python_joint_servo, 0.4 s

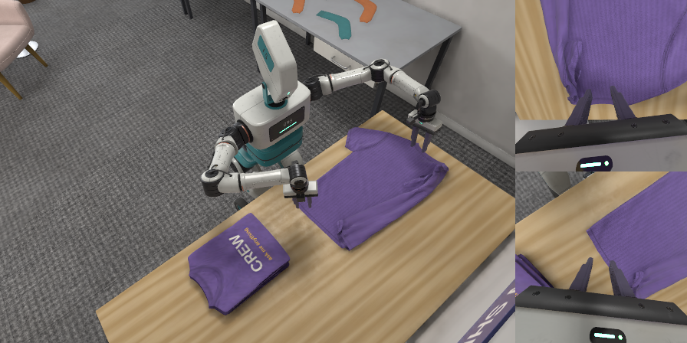R joints 117 44 -103 104 -66 85 -83, 440 -165 879, 1 14 -99, 64 76 11, 40. L joints 114 56 -102 73 -82 92 -74, 555 423 893, 17 0 -99, -99 0 -17, 45. Torso joints 189. Base. Camera 923 -647 2097, -50 29 -82, 61 79 -8
right.servo_j([2.046, 0.773, -1.794, 1.807, -1.147, 1.482, -1.444])
right.gripper.move(0.040)
left.servo_j([1.988, 0.980, -1.784, 1.277, -1.439, 1.603, -1.288])
left.gripper.move(0.045)
torso.move(0.189)
base.move(0.000, 0.000, 0.000)

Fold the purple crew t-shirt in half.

right.servo_j([2.056, 0.760, -1.798, 1.851, -1.153, 1.485, -1.375])
left.servo_j([2.028, 1.102, -1.766, 1.537, -1.430, 1.669, -1.152])
left.gripper.move(0.042)
base.move(0.000, 0.000, -0.001)
